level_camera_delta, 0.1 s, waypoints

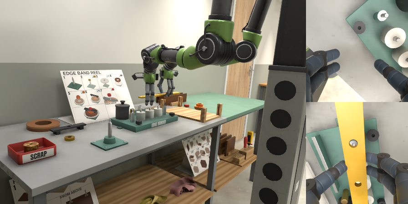R 81 224 1398, -1 100 -1, 67 0 -74, 23, tips 0 -22 145, 12 19 145, -12 19 145. L -10 227 1178, 1 100 1, -10 -1 99, 53, tips 0 36 145, 12 -35 146, -12 -34 146. Base. Camera 380, 1 19 98, 100 -5 0

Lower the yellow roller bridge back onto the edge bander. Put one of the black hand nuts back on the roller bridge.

R455507455499490502486t500531485i500478491m500475488 L464499447500505500501i500500500m500499500 B500500500
